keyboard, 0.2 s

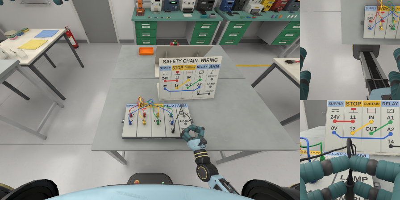R 220 574 262, -13 0 99, 99 -2 13, 0, tips 19 -6 108, 19 5 107, -19 11 108, -19 -11 108. L -271 57 342, 0 100 0, 100 0 0, 112, tips 19 66 131, 19 -66 131, -19 -66 131, -19 66 131. Base. Head 0 53. Camera 1525, 0 80 61, 100 0 0

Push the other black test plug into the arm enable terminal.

R> f4
